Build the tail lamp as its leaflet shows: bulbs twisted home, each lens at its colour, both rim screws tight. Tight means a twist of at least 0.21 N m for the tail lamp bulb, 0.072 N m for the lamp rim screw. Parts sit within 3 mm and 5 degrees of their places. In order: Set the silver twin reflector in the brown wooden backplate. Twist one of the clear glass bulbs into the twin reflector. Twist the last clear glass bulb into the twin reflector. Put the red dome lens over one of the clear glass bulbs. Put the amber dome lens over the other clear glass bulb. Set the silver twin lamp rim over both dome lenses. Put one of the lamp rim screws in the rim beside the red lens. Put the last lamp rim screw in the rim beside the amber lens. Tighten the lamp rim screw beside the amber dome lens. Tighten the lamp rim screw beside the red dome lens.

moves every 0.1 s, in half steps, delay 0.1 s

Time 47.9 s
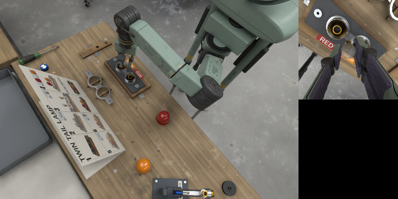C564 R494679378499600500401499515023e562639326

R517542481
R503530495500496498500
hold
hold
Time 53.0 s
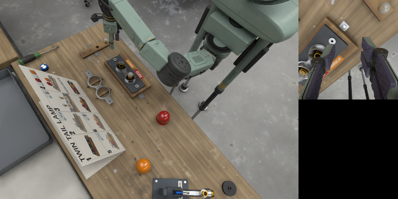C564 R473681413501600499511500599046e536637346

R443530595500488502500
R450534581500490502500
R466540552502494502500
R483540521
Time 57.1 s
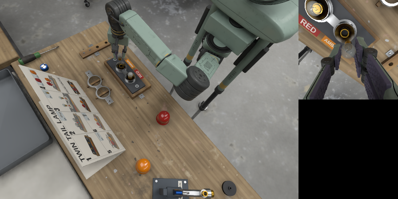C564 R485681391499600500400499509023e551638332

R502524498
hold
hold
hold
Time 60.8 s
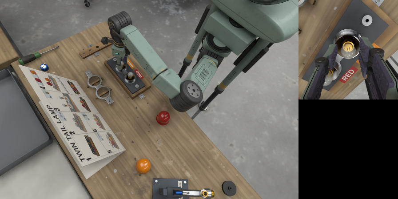C564 R485692389500600500526500596038e549651328

R504446497500500500540
R521428480499496506540
R544430456500492510540
R566452432499486516538
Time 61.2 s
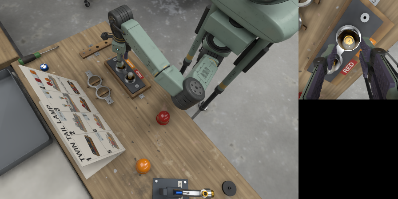C564 R487683387498600500526501597044e552647328

R580480418499484520500
R587496411500484522500
R590498408500484522500e665524459
R591502410500484522500e668532474
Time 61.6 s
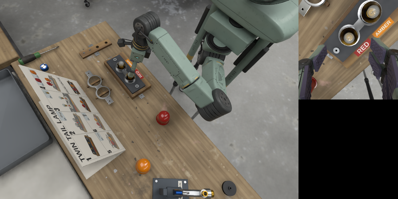C564 R503676371484599498515504599078e577648317

R591504410502484522500e664554485
R587510411502484522500e667558505
R587512411502484522500e670562523
R589514412504484522500e653588532
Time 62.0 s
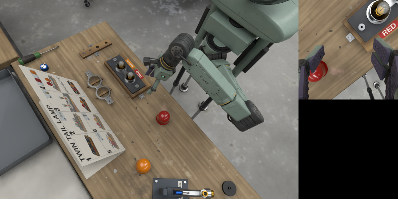C564 R521677352467594496502505600082e613658314

R587518413504484522500
R581524416504486522500
R573526425503488518500
R549532451502492512500
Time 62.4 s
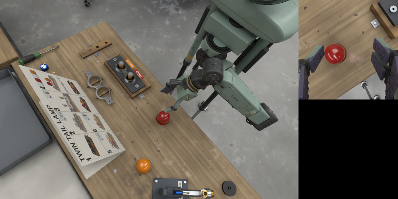C564 R539681334452587494491502600082e642679322

R519538479501496504500
R503526495
hold
hold
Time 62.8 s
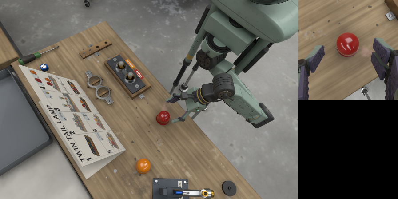C564 R546687328447585493487500599082e649692329

hold
R494516499500500500492
R487532496
R483542495
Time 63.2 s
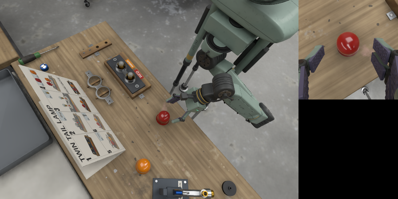C564 R546688327447585493487500599082e649692329

R481546497
R481548497
R481544497
R484540499
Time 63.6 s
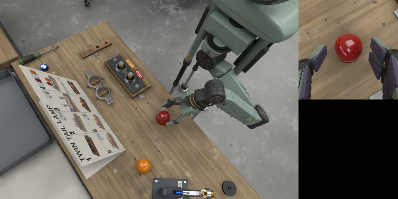C564 R541699326447585493487500599074e647700329

R488530500
R494518499
hold
hold
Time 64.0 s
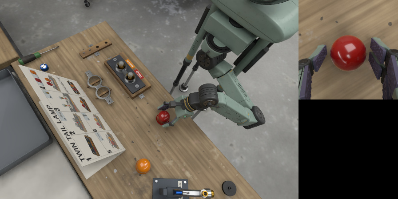C564 R539704326447585493487500599074e647702330

hold
R500500500500500500470
hold
hold
hold
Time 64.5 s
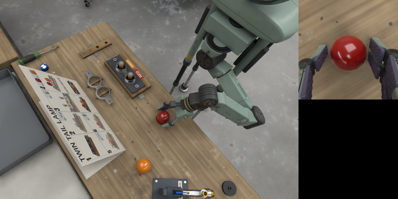C564 R539704326447585493487500599068e647702330

hold
hold
hold
hold
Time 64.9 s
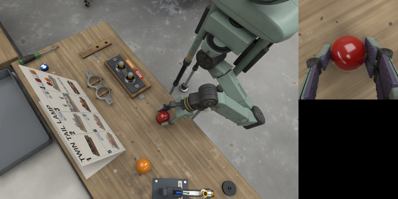C564 R539704326447585493487500599055e647702330

hold
hold
R506474501
R512446502
R510418513502498500500
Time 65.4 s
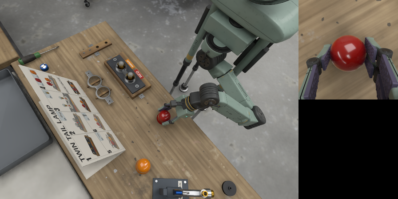C564 R540701326447585493487500599055e647701329

R498406527502496500500
R471410547500490498500
R444428568500486498500
R424450581500484500500
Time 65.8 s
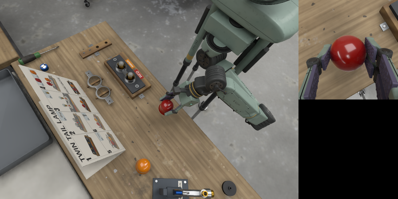C564 R537683333449585490482500598055e643684324

R417464585500484502500
R415470585500484502500e395392477
R415476585500484502500
R413480587500484502500
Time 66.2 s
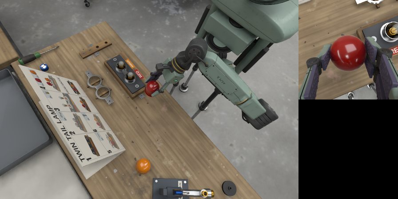C564 R520675351451585484470501595055e625659317

R413486589500482502500e366408510
R417496585500484502500e345454505
R425512573501486504500e340500502
R449542549500490502500e382532495
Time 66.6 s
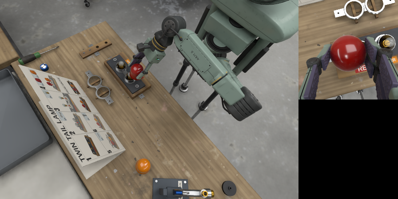C564 R501674371453585477457500590055e588641318

R476564524e440538492
R493564507e484528490
R500548502500500502500e498522490
R502528500e501514494
